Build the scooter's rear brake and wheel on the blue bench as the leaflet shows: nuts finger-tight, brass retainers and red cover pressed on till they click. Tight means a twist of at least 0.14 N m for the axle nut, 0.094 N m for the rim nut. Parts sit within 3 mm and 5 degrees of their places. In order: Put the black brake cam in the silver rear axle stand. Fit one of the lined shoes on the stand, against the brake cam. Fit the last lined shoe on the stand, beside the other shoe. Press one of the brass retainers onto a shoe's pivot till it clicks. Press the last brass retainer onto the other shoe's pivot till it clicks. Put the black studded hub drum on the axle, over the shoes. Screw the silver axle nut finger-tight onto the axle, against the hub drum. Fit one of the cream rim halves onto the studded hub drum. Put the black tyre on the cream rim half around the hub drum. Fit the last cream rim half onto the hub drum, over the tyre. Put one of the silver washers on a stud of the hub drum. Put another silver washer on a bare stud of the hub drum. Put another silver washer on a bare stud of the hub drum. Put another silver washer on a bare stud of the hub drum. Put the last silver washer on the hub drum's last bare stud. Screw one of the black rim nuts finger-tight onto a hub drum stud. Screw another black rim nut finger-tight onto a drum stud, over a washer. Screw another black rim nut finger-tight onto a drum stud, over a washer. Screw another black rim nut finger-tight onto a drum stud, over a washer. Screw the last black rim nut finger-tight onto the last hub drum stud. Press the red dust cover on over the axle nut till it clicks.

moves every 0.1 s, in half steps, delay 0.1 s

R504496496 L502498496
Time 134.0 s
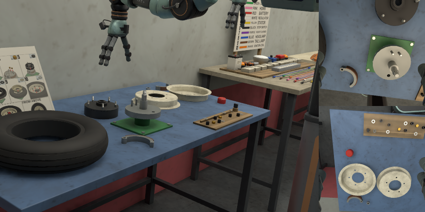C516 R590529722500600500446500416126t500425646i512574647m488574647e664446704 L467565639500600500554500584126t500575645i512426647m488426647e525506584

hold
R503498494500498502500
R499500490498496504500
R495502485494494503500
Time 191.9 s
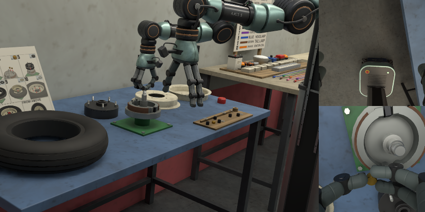C516 R491596654501600500427500431005t500486630i512506629m488511632e563531685 L521565527500600500448500586126t500575645i512426647m488426647e596506554

R492528495t500504497m500493496
R500508500t500505497i500498499
Rt500503498i500501500m500494497
R502498500500500502500t500502499m500495497
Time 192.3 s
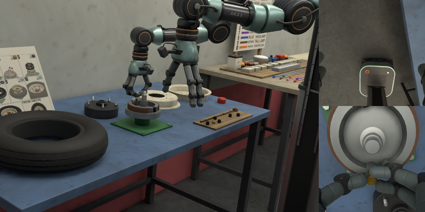C516 R489602653501600500425501434005t500486630i512505629m488511632e562531682 L521564527500600500448500586126t500575645i512426647m488426647e596506554

hold
R504498500495502506500
R504500500493502507500 L504498498
R506500501491500509500
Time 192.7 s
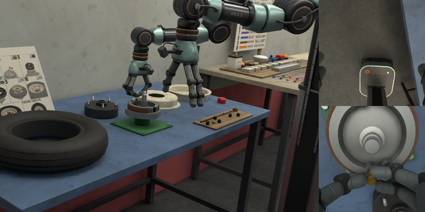C516 R489602653498600499424498435006t500486630i512506629m488511631e564532685 L521565527500600500448500586126t500575645i512426647m488426647e596506554

R504498500491500509500
R506502501495500506500
R504506498
R502508498
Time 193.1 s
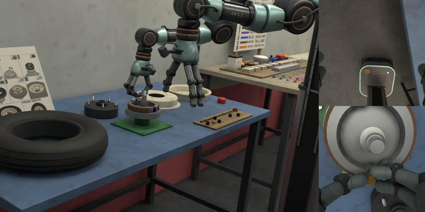C516 R489602653493600494424491435006t500486630i512506629m488511631e566532687 L521565527500600500448500586126t500575645i512426647m488426647e596506554

R502506498
R502506500
R504508500
R502506500
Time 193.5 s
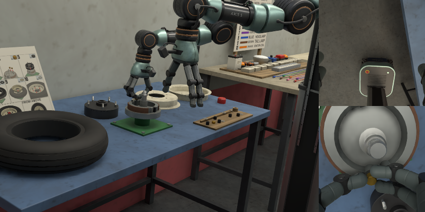C516 R489605653493600494424491435006t500486630i512506629m488511631e566532686 L521565527500600500448500586126t500575645i512426647m488426647e596506554

R504506500
R504506500t500503499i500499500
Rm500494497
Rt500504499m500493497
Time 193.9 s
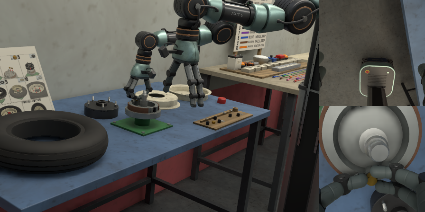C516 R489605653493600494424491435005t500486629i512506629m488511631e566532686 L521565527500600500448500586126t500575645i512426647m488426647e596506554

Rt500505498i500498499
Rt500504498i500499499m500494497
R502502500t500501500i500500499m500498499
R502500500t500499500i500502500m500501500
Rt500497500i500504501m500502500
Rt500496500i500505501m500504500
hold
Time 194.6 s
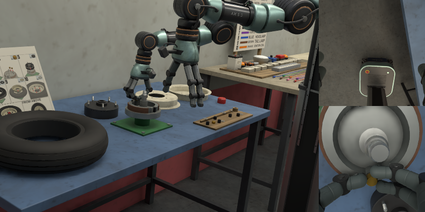C516 R489606653493600494424491435009t500484629i512508629m488513631e566532686 L521565527500600500448500586126t500575645i512426647m488426647e596506554

Ri500504500m500502500
R504492500t500499500i500507501m500503500
R506472501t500496500i500510501m500505500
R510452501500498500500i500509501m500505500
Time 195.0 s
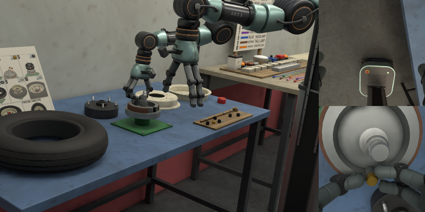C516 R489604653493600494424491435017t500482629i512514630m488517631e566532687 L521565527500600500448500586126t500575645i512426647m488426647e596506554

R532434505500486500500
R557430509502476498500
R585464514502470498500
R603504514502468498500
